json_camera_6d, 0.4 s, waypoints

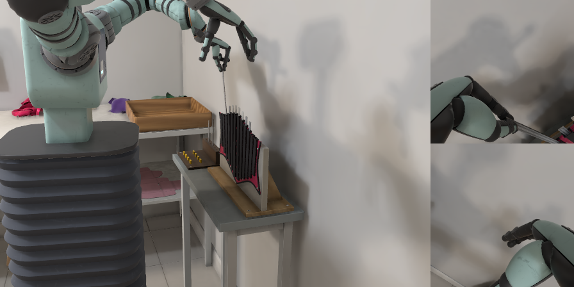R 24 -179 916, 0 96 30, 99 -4 14, 81, tips 13 -10 103, 18 89 104, 3 90 105. L 26 -252 1488, 10 96 27, -92 19 -35, 0, tips 13 -32 105, 14 -42 105, 6 -37 56. Base. Camera 581, 0 -96 -29
{"right": {"position": [0.024, -0.179, 0.916], "rotation": [-0.144, -0.293, 0.945, 0.990, -0.043, 0.138], "gripper": 0.081, "thumb": [0.013, -0.010, 0.103], "index": [0.018, 0.089, 0.104], "middle": [0.003, 0.090, 0.105]}, "left": {"position": [0.026, -0.252, 1.488], "rotation": [0.388, 0.207, -0.898, -0.916, 0.195, -0.351], "gripper": 0.000, "thumb": [0.013, -0.032, 0.105], "index": [0.014, -0.042, 0.105], "middle": [0.006, -0.037, 0.056]}, "base": [0.000, 0.000, 0.000]}

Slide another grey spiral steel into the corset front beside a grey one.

{"right": {"position": [0.024, -0.180, 0.916], "rotation": [-0.144, -0.292, 0.945, 0.990, -0.042, 0.138], "gripper": 0.081, "thumb": [0.013, -0.010, 0.103], "index": [0.018, 0.089, 0.104], "middle": [0.003, 0.090, 0.105]}, "left": {"position": [0.039, -0.176, 1.512], "rotation": [0.388, 0.208, -0.898, -0.916, 0.194, -0.351], "gripper": 0.000, "thumb": [0.014, -0.039, 0.103], "index": [0.014, -0.038, 0.104], "middle": [0.006, -0.037, 0.056]}, "base": [0.000, 0.000, 0.000]}
